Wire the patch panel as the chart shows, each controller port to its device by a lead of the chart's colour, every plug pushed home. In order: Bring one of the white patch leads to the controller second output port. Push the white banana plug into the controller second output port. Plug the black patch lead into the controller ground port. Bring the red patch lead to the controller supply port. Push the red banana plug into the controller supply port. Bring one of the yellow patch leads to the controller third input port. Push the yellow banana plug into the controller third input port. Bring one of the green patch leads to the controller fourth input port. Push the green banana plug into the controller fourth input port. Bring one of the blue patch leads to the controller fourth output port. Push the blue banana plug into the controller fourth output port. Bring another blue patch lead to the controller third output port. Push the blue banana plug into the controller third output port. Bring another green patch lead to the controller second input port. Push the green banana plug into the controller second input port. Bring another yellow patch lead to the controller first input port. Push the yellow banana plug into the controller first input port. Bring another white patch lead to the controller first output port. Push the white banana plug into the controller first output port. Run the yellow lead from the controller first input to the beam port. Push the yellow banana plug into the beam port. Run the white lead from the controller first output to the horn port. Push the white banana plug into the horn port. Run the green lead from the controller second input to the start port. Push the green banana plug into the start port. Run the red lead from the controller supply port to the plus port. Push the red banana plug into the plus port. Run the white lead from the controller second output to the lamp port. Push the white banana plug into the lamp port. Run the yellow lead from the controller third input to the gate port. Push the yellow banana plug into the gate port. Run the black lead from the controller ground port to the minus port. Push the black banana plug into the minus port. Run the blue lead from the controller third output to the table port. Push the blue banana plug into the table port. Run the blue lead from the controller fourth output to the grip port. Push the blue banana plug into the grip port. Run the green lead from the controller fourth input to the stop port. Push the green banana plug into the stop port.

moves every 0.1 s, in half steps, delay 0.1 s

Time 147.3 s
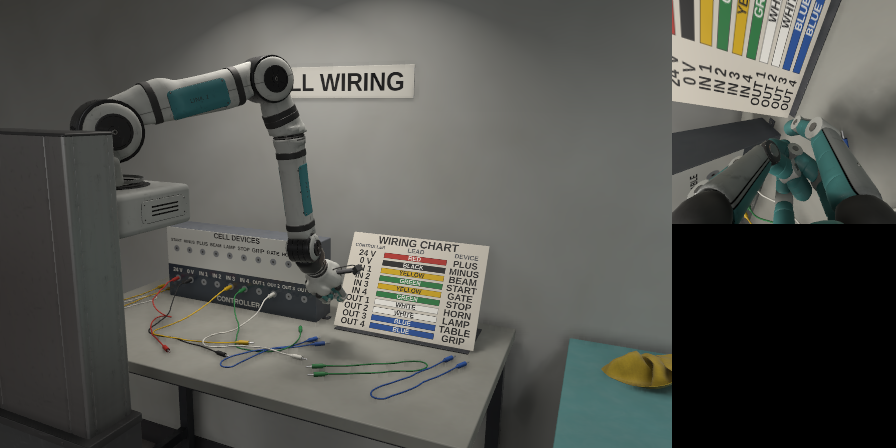C512 R506627616531571564422557475021t500529598i513496646m493489622r492511647l474492609e465483562

B500464499
B500471500
B500480500
B500489500
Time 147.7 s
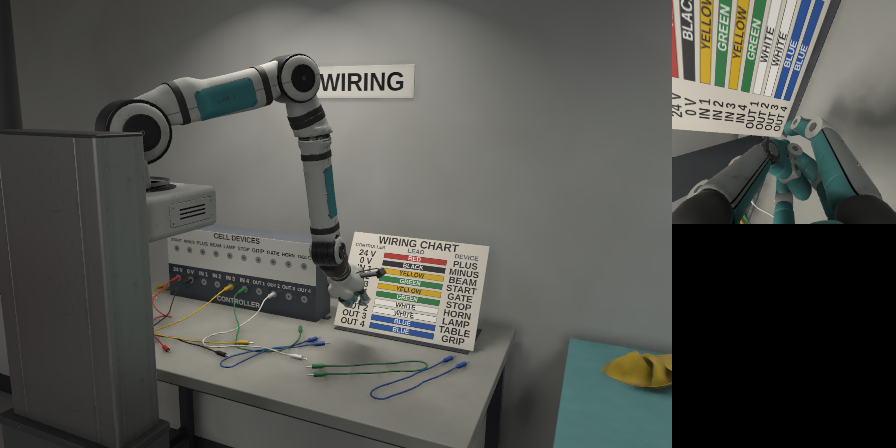C512 R517627611531571564422557475021t500528598i513496646m493489622r492511647l474492609e475483558

hold
hold
hold
hold
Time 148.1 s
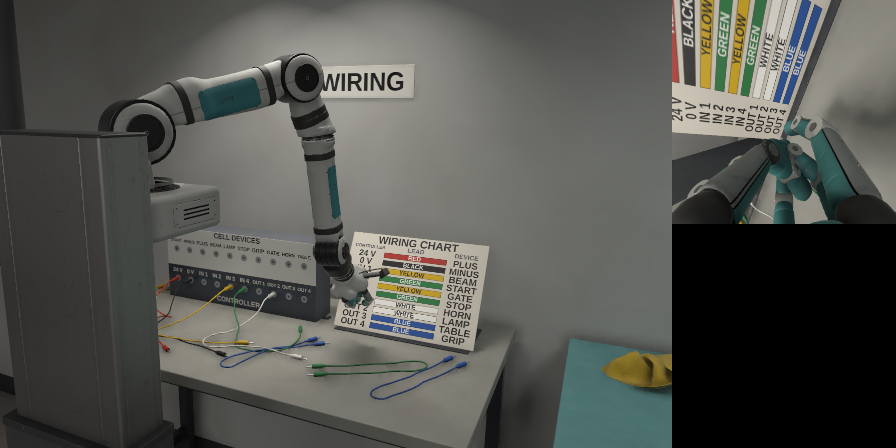C512 R518626610531571564422557475021t500529598i513496646m493489622r492511647l474492609e478483556

hold
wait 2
R498498499
hold
hold
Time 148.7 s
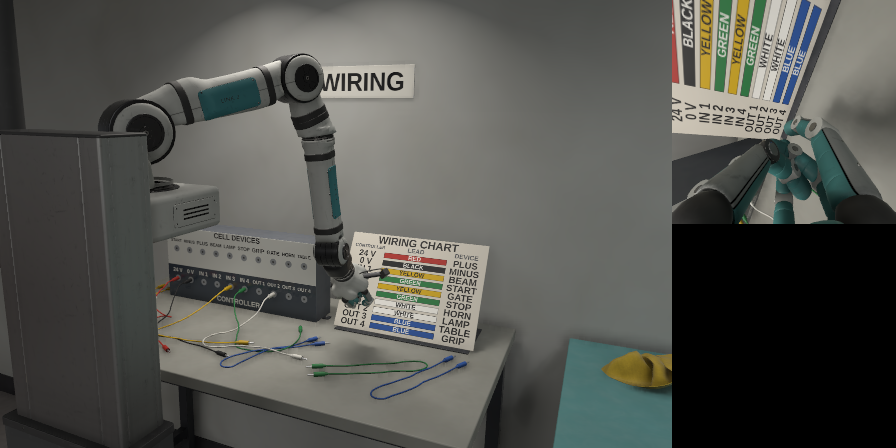C512 R518627610531571564422557475021t500528598i513496646m493489622r492511647l474492609e478483556

R478504503
R454508508500498500500
R429512513500488500500
R413512516500476500500
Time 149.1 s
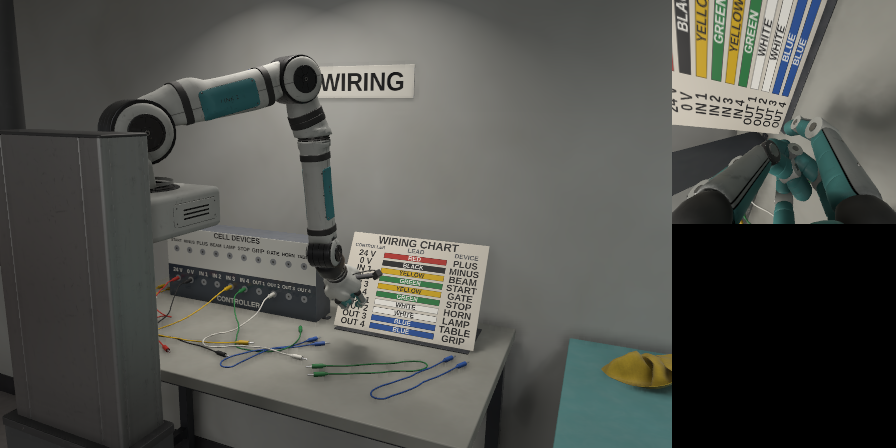C512 R511628611530571564422557473021t500529598i513496646m493489622r492511647l474492609e477484559

R399510518500464500500
R393508520502458499500
R393520520502454499500
R401534518500454500500
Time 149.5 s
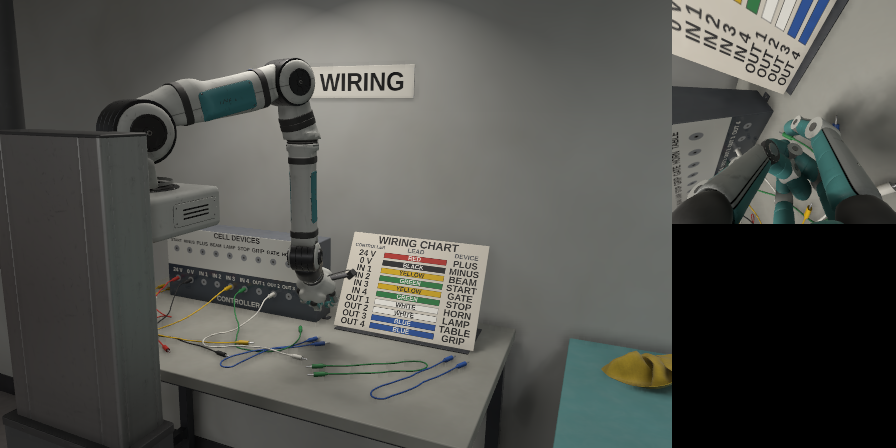C512 R489631616512571570433558454021t500528598i513496646m493489622r492511647l474492609e473485564

R421552514501464502500
R447564510501476502500
R470562503
R489546499500496500500
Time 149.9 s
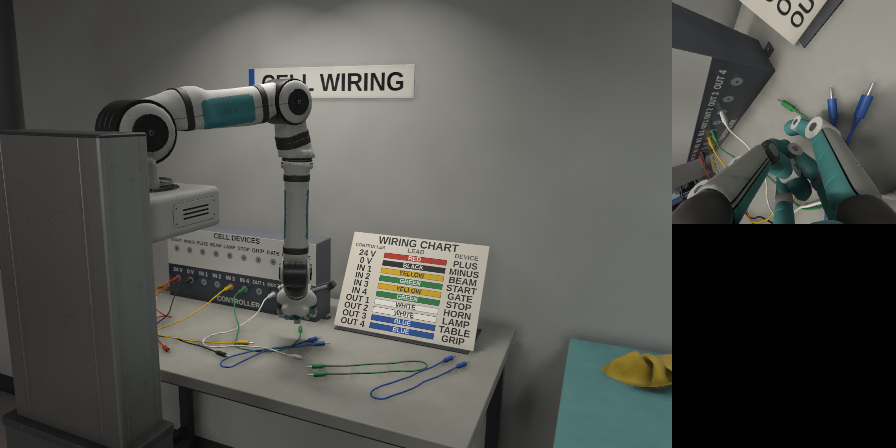C512 R473643619495571571445557439021t500529598i513496646m493489622r492511647l474492609e471495570

R499524498
R501506498
hold
hold
hold
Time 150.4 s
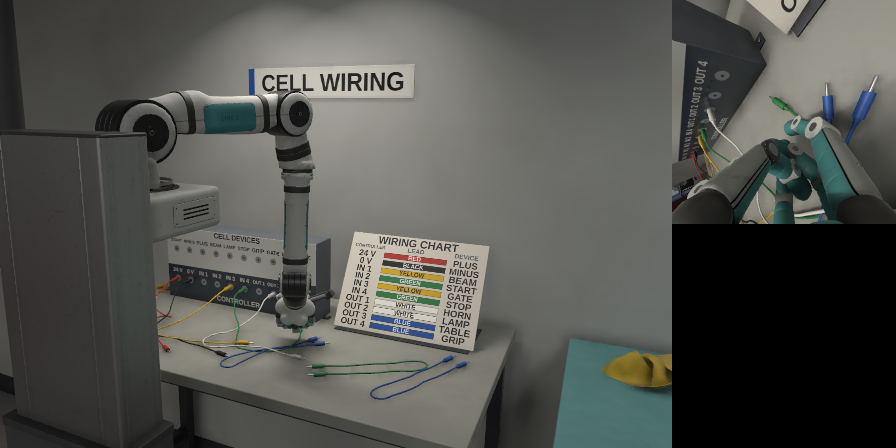C512 R473648619495571570446557439021t500528598i513496646m493489622r492511647l474492609e471502570

R505510511
R511522522
R513536529
R514542531
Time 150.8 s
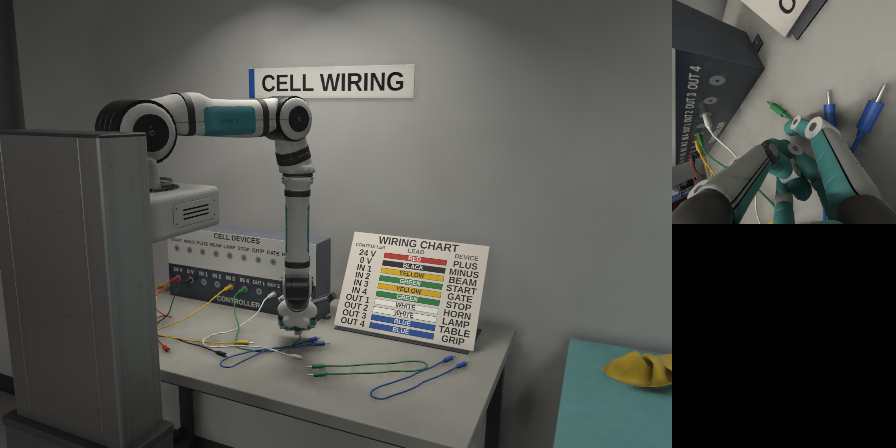C512 R475651623495571571446557439021t500529598i513496646m493489622r492511647l474492609e471505571

R506534521
R502518508
R499508498500500500500
Ri505503503r501506502
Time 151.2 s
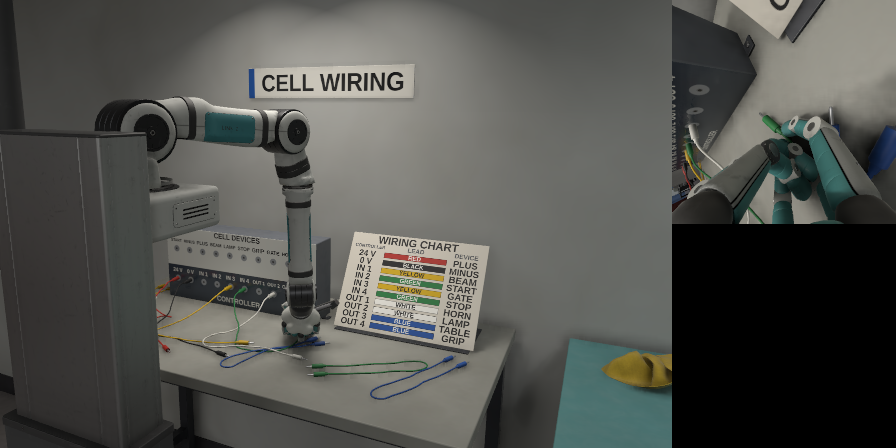C512 R476657627495571571446557439020t500529598i511494645m493489622r491508645l474492609e470512573

Ri508505504r503510503
Ri510507504r503513504
Ri513507505r503514504
Ri516506505r502515505
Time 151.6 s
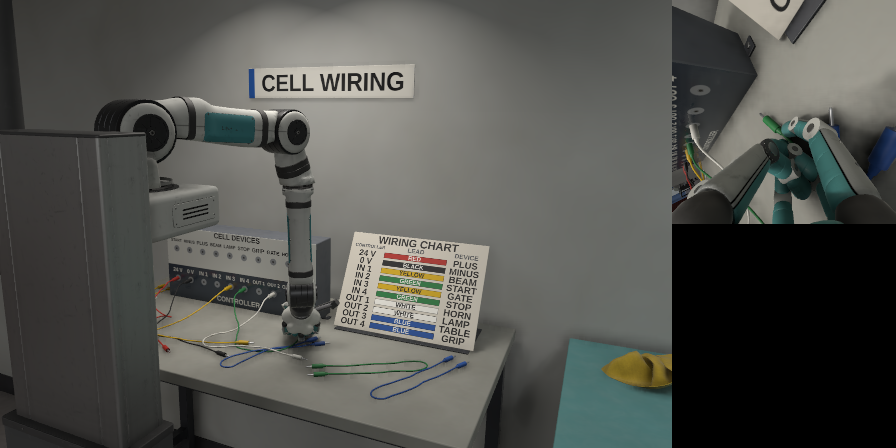C512 R476657627495570571446558439020t500528598i510495646m493489622r491509646l474492609e470512572

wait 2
Ri491503496r506494497
Ri487504492r508490492
hold
Ri494502496r505495496
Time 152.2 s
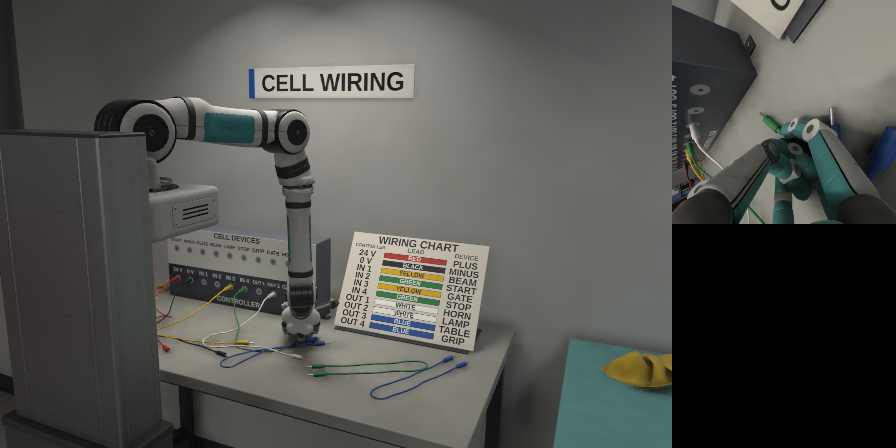C512 R476658627495570571446557439017t500528598i505497643m493489622r494505643l474492609e470513573

Ri496501497r503497497
hold
Ri491504493r508492493
hold
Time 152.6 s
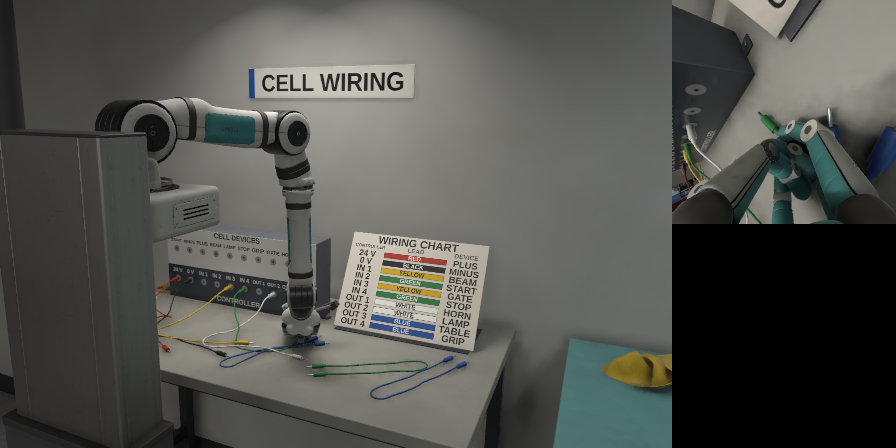C512 R476658627495571571446557439017t500528598i505496642m493489622r493504643l474492609e470513573

hold
hold
R499480498
R501462496500502500500
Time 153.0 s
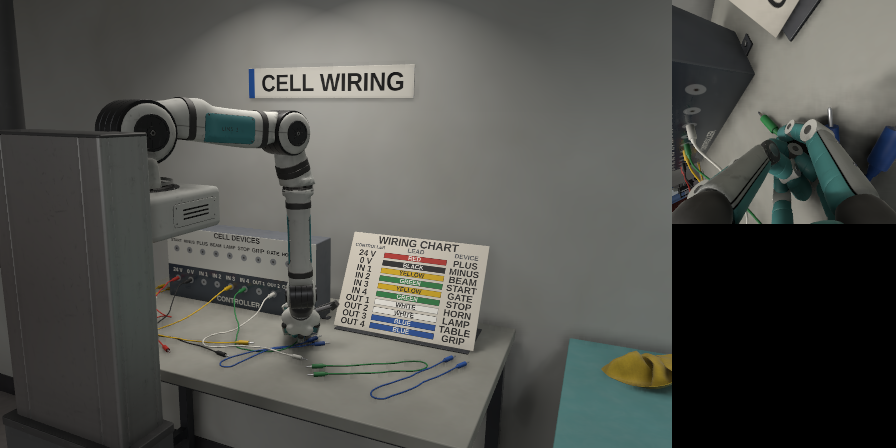C512 R476658627495571570446557438016t500529598i504495642m493489622r494503642l474492609e470511573

R507456488500516500500
R510460478500534500500
R512468469502550499500
R512480465502558499500
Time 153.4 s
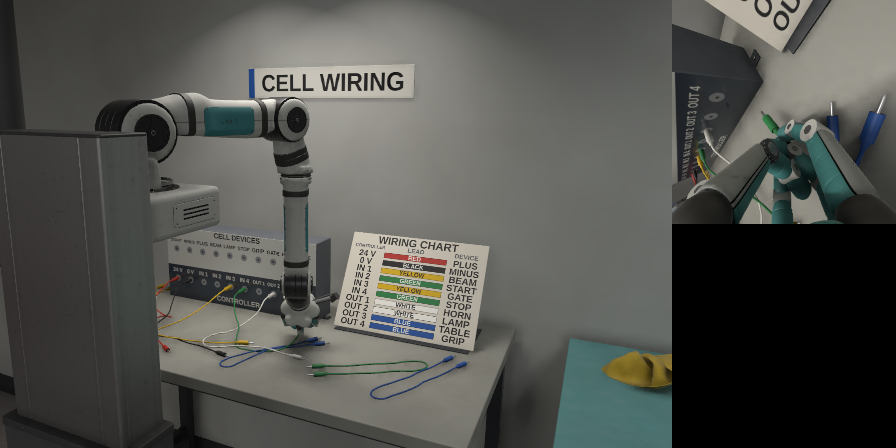C512 R478650624504571570438557446016t500528599i504495642m493489621r494503642l474492609e469504573

R514490464500562500500
R515494466500564500500
R513496469499564498500
R514498471499564498500
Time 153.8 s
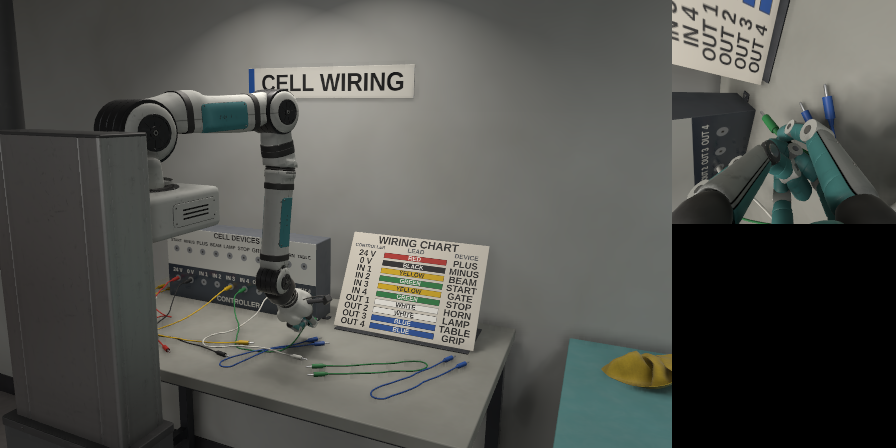C512 R482647616537571560419557483016t500529598i504495642m493489622r494502642l474492609e459501581

R514498471499566498500
R514500471500566500500
R515502473500564500500
R517504472499564498500
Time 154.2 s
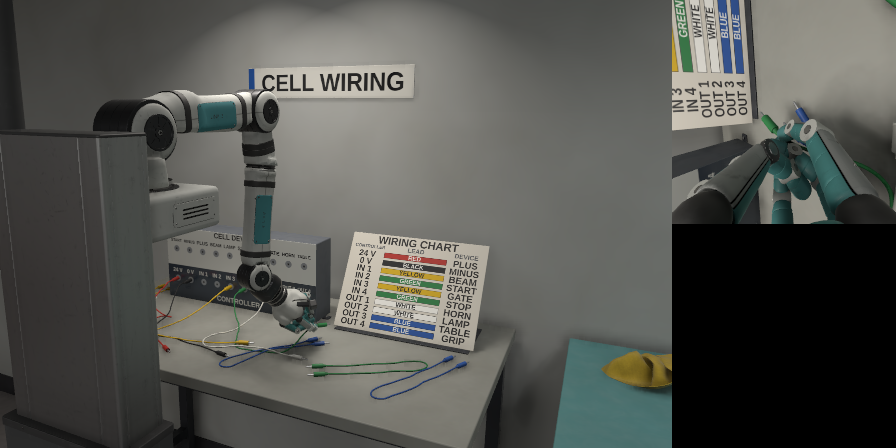C512 R486647610559571540420557517016t500528599i504495642m493489622r494502642l474492609e450501587

R518508469498564501500
R519512467498564501500
R520520464500556500500
R521530466500544500500
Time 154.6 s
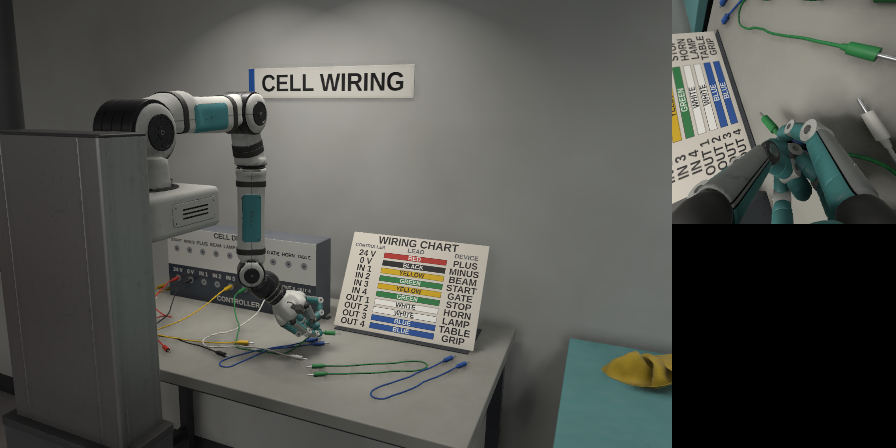C512 R490648602570571508436557552016t500529598i504495642m493489622r494502642l474492609e443502590

R516538476500524500500
R509540487500508500500
R502526493
hold
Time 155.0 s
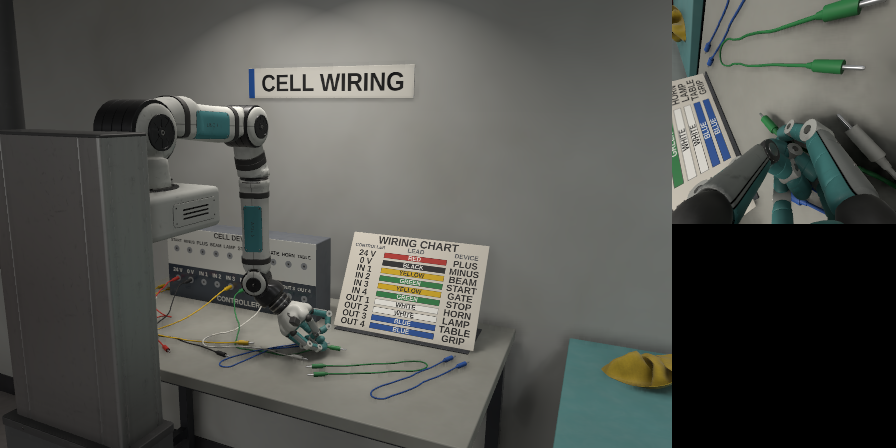C512 R493656597570571494448557564016t500528598i504495642m493489622r494502642l474492609e444511590

hold
hold
R501498498
Ri509501505r498509504
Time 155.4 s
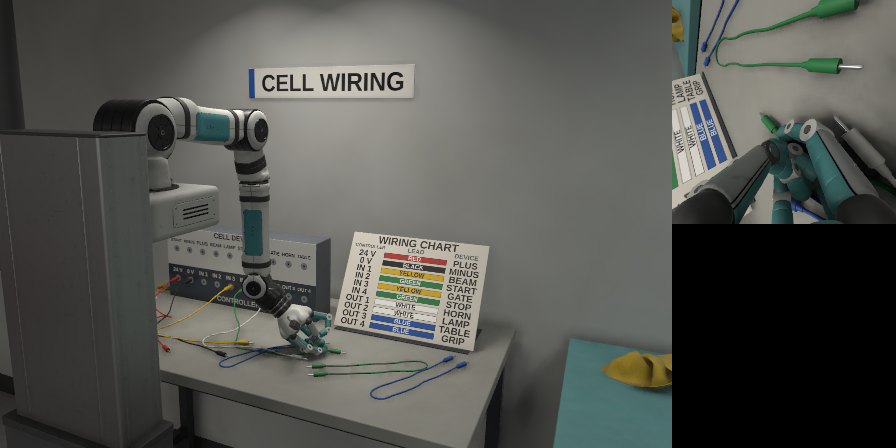C512 R493657597570571494448557564016t500529598i504495642m493489622r494502642l474492609e444512590

hold
hold
Ri507500503r498507503
Ri511500504r497509505
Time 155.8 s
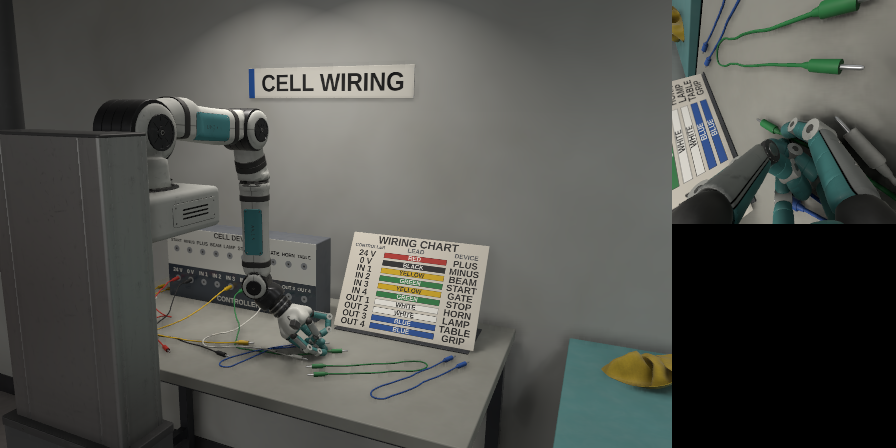C512 R493657597571571494448557564019t500528598i509495645m493489622r492508645l474492609e445512590

Ri512502504r498511505
Ri513503504r498513505
Ri514504504r498515505
Ri514504504r498516505
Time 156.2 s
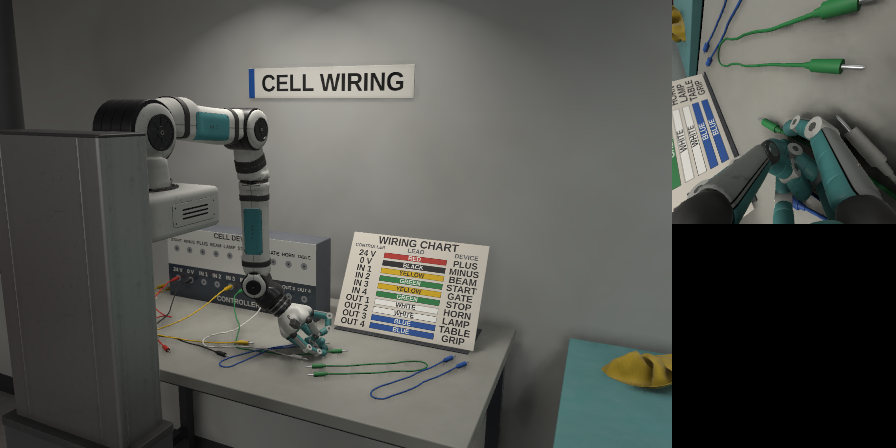C512 R493656597571570494448557564020t500528598i513495646m493489622r492510646l474492609e444511590

hold
hold
hold
R499498496501492502500
R498486494501482502500
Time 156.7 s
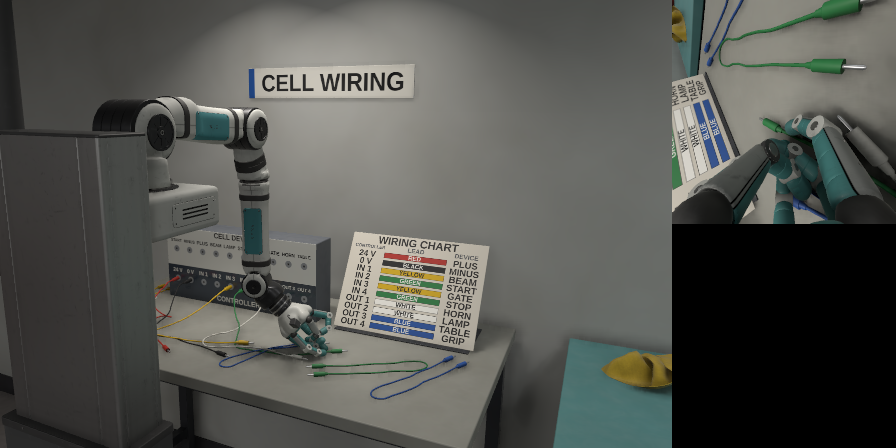C512 R493656597571570495448557563022t500528598i515496647m493489622r491513647l474492609e444511590

R493476496499474502500
R485472500498468501500i489497497r502488495
R476474505500464500500i487496497r502484494
R469480509502464499500i489497497r502488496
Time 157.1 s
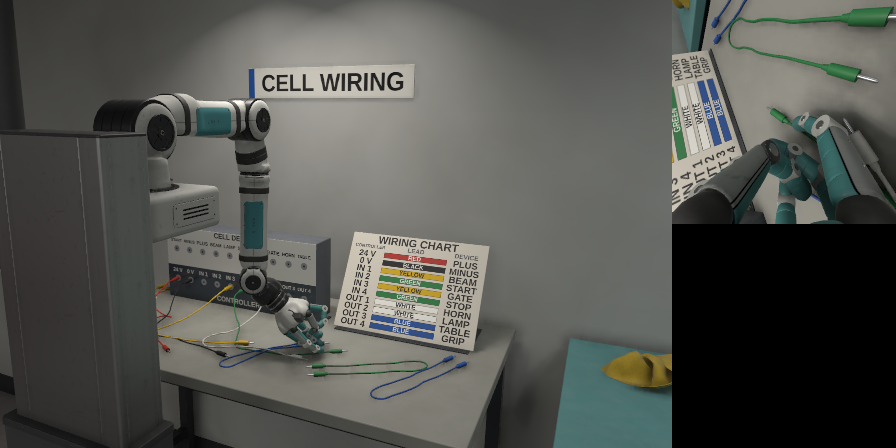C512 R491651598570571509436558551025t500528598i520497649m493489622r490518649l474492609e446506589

R466488511501464502500i497500499r501498499
R466492511501464502500
R467494510502466499500r500501501
R466498511502466499500
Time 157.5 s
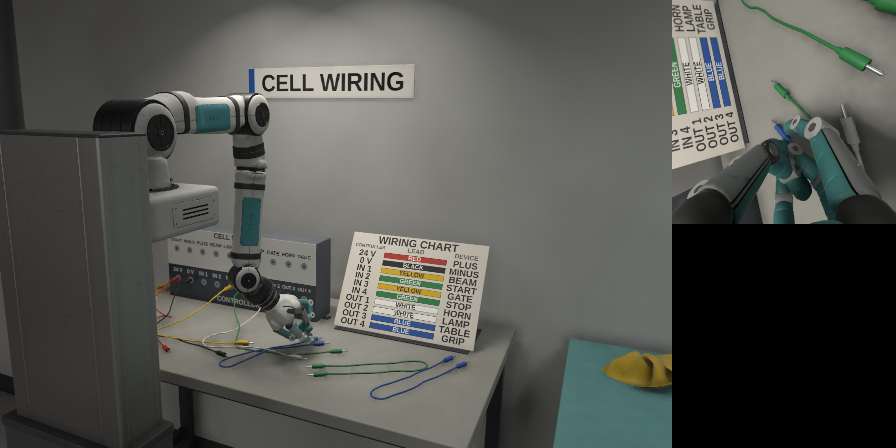C512 R484649601565571527424557532020t500529598i513495647m493489622r492511646l474492609e446503589

R464500513501464502500
R466498512501466502500
R471498509500470500500
R475500508500474500500
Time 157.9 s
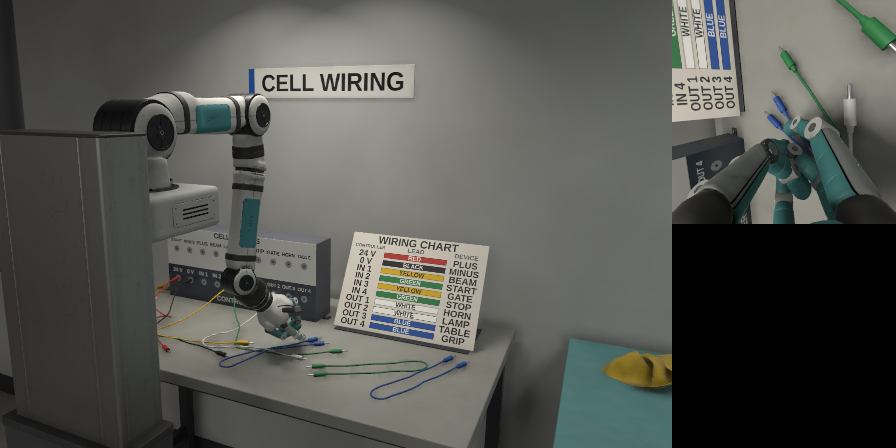C512 R475649605555571544418557510021t500528598i513495647m493489622r492511647l474492609e446503589

R483500505501480502500
R489498504502486501500
hold
R499498498500498500500
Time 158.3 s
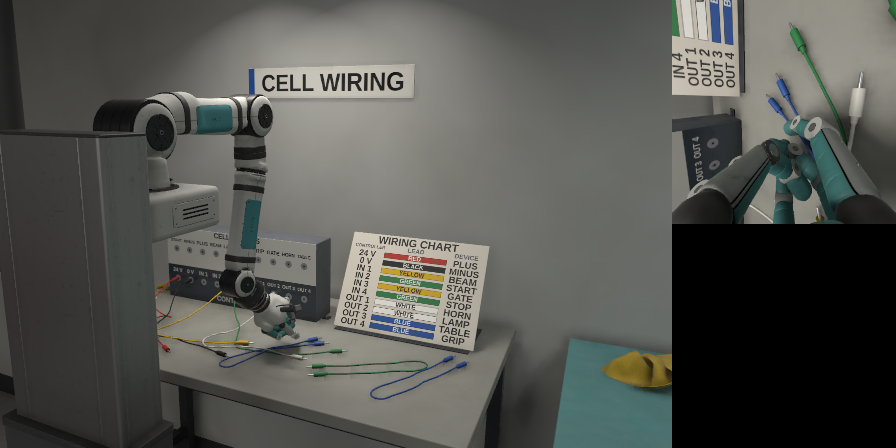C512 R472649606549571550417556501021t500529598i513495647m493489622r492511647l474492609e448503588

hold
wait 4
R501500498
hold
hold
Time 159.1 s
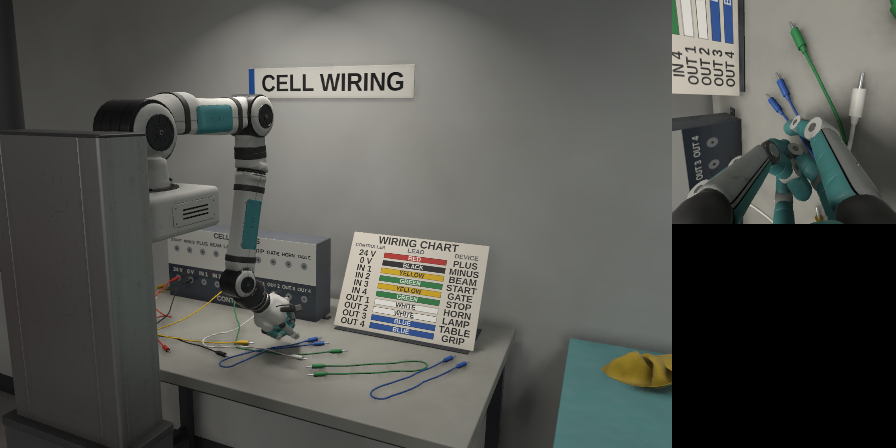C512 R472649606549571550417556501021t500529598i513495647m493489622r492511647l474492609e448503588

R501498498
hold
R502500499500502500500
R506504505500508500500
R512510511500514500500
R515514516501522498500
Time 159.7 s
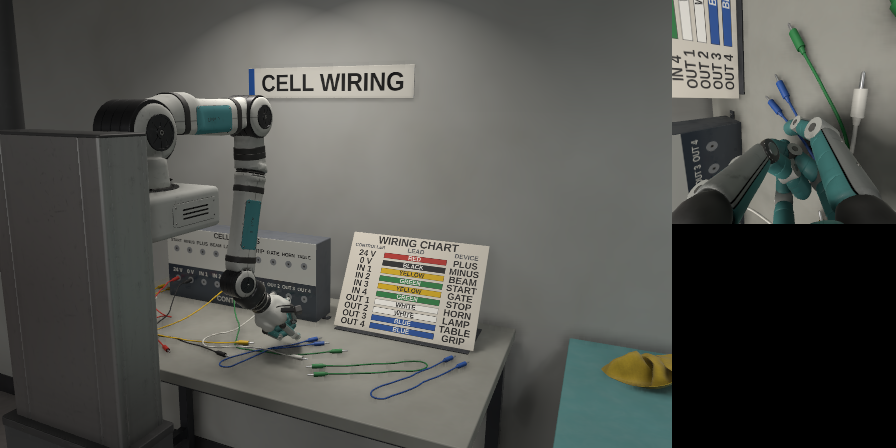C512 R473650607551571548418556504021t500528598i513495647m493489622r492511647l474492609e447504589

R518520519501526498500
R518526519500526500500
R518528518500522500500
R511522509500512500500
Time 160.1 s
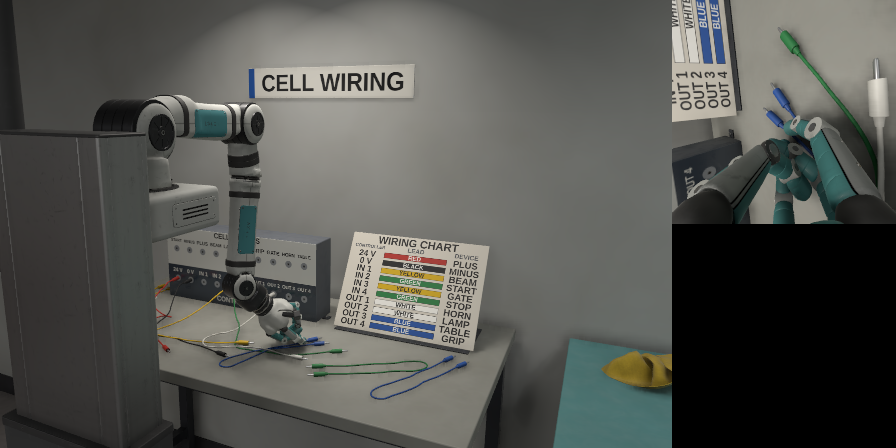C512 R478656612560571537421557521021t500529598i513495647m493489622r492511647l474492609e441510591

R505514503
Ri502501501r500503500
Ri505503502r501506501
R503504497i508506503r502510502
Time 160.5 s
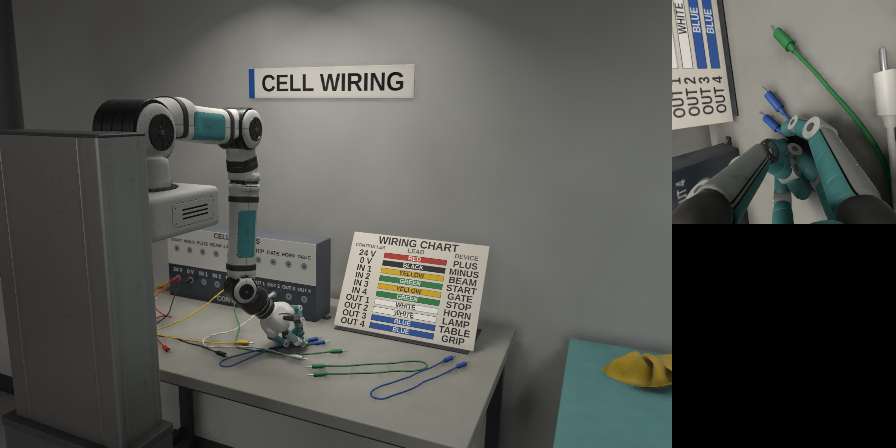C512 R478657612561570536421557522020t500528599i510494645m493489621r491508645l474492609e441511592

Ri511507503r503513504
R501504498i514507504r503514504
Ri516506505r503513504
hold
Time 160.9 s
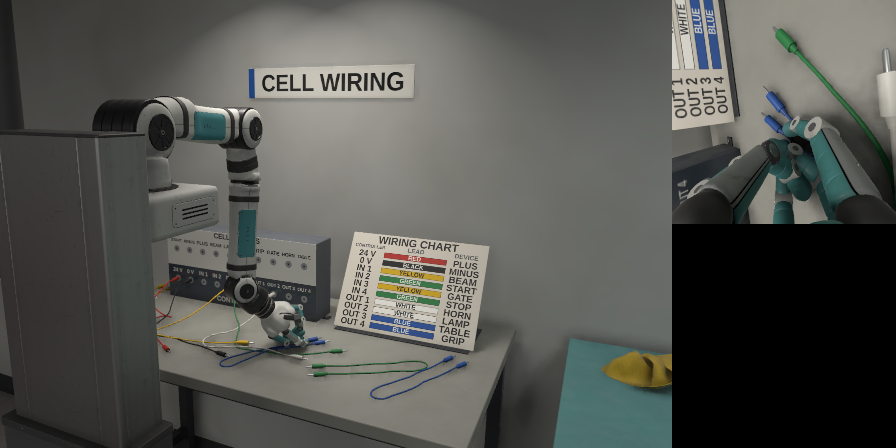C512 R479657613561570536421558522020t500529598i512496645m493489622r492510645l474492609e441511592

hold
hold
hold
hold
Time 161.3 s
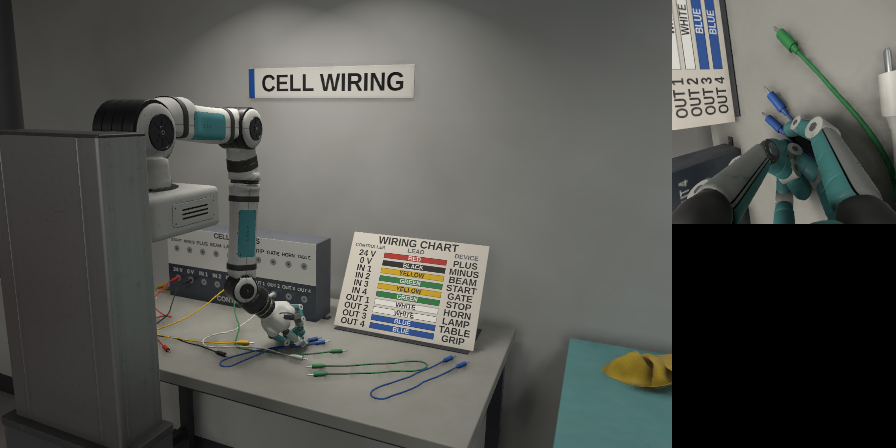C512 R479656613562570536421558522020t500528599i513496646m493489622r493511645l474492609e441511592

hold
hold
hold
hold
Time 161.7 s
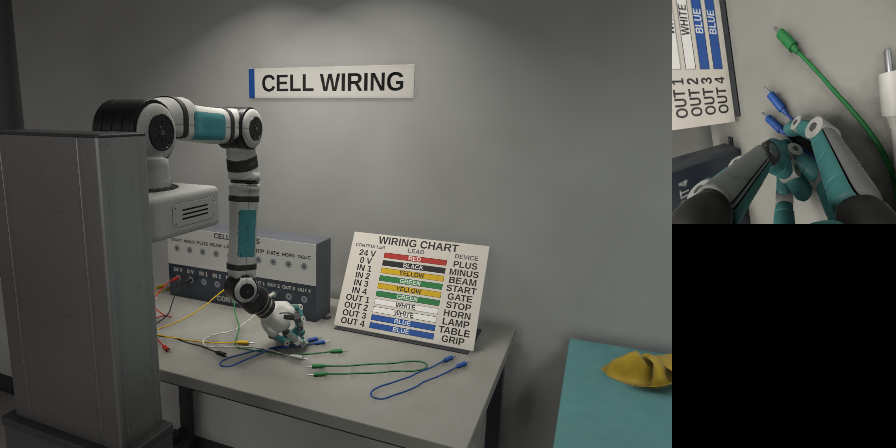C512 R479656613562570536421558522020t500529598i513496646m493489622r493511645l474492609e441511592

hold
Ri495501500r502496500
Ri487504492r507489492
Ri488504492
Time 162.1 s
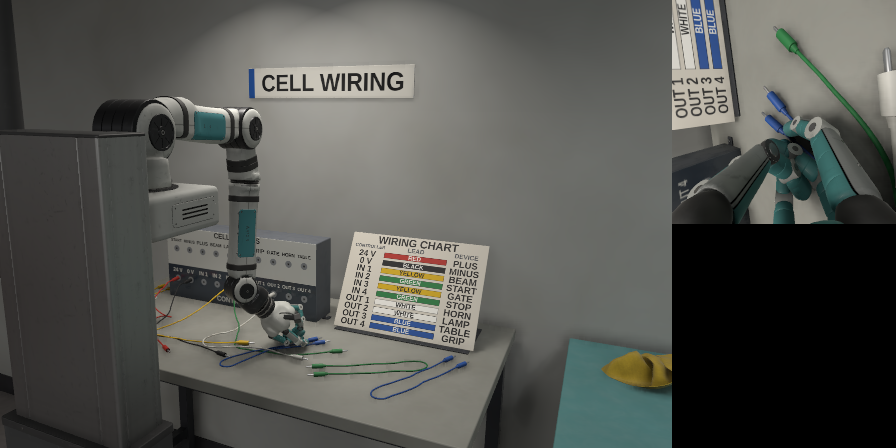C512 R478657613561570536421557522018t500528598i508495645m493489622r493507645l474492609e441511592

Ri493504494r506494494
Ri494504495r506494495
hold
hold
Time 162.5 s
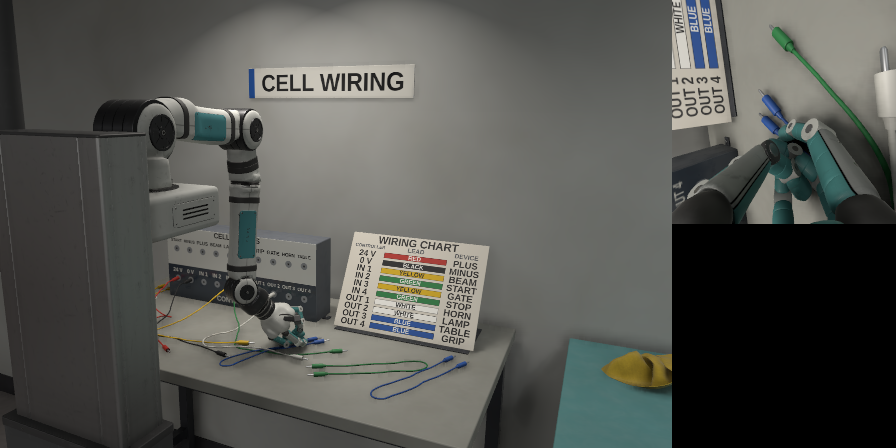C512 R478658612561571536421557522016t500528598i506495642m493489622r495504642l474492609e441512591

hold
hold
R501482498
R500462500500498500500
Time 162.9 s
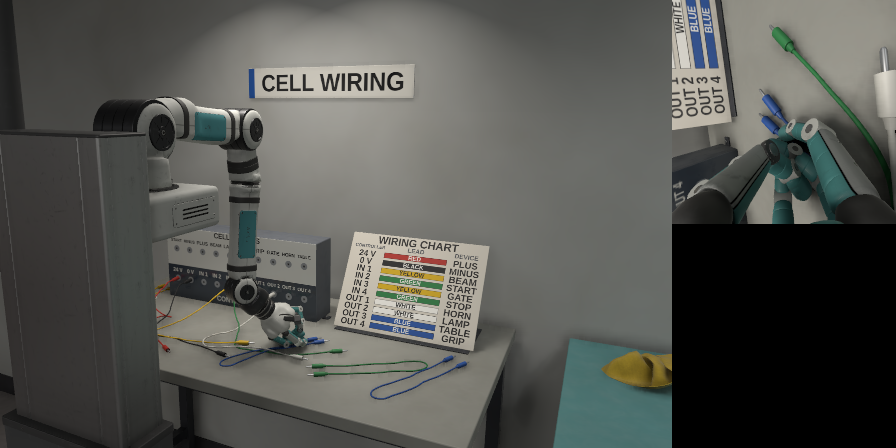C512 R478656612561571536421557522016t500528598i506495642m493489622r495504642l474492609e441510591

R495442506500490500500
R489426512500480500500
R480414523500464500500
R469416537500450500500
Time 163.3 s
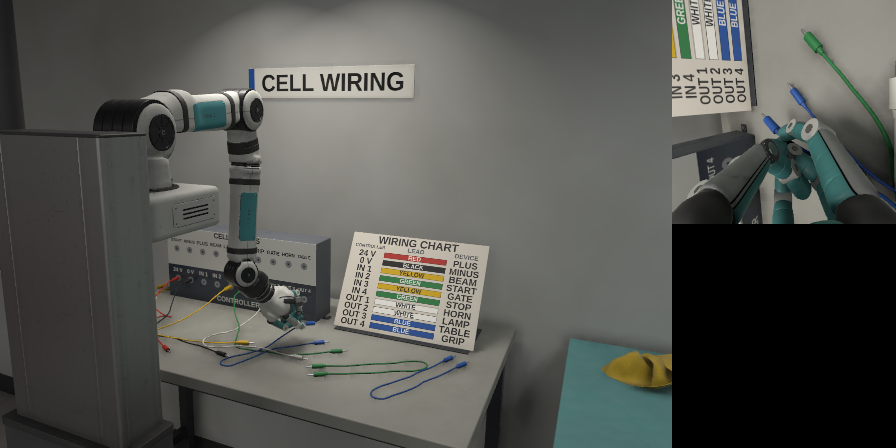C512 R476641616555571545418557509016t500528598i506495642m493489622r495504642l474492609e442495590

R459446552500444500500
R455482566502446501500
R474516571502458501500
R498538568500470500500
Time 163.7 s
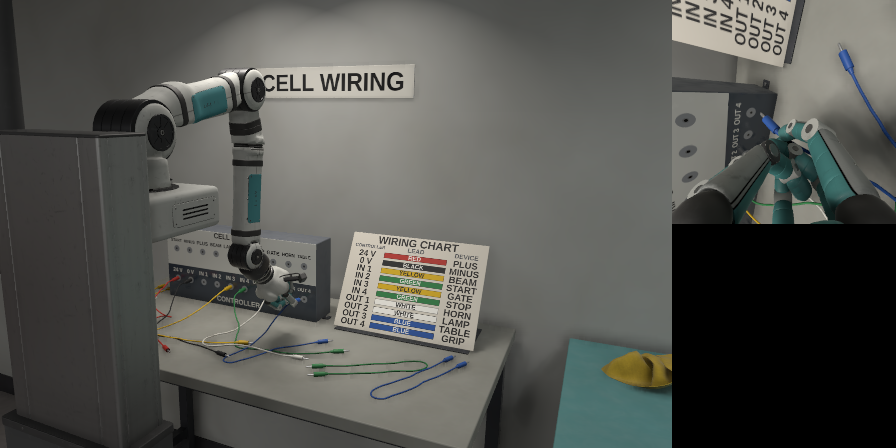C512 R467635628536571561420557481016t500529598i506495642m493489622r495504642l474492609e443488587

R510538553500484500500
R513526536
R510512518
hold
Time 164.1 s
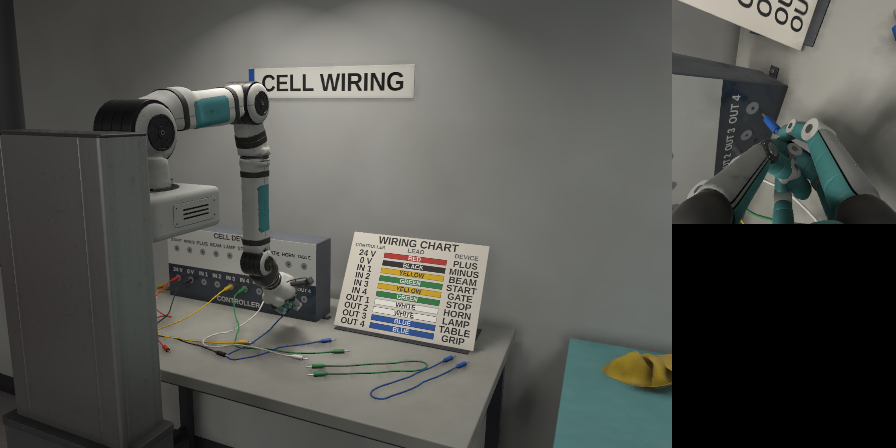C512 R469642639530571564423557473016t500528599i506495642m493489621r495504642l474492609e445496588

hold
hold
hold
hold
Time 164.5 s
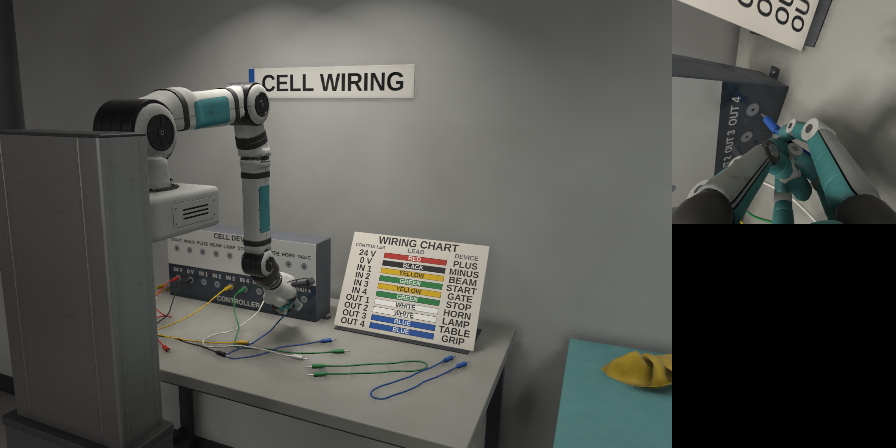C512 R469642639530571564422557473016t500529598i506495642m493489622r495504642l474492609e445497588

hold
R502496506508500498500
R505496511515500493500
R504496507
hold
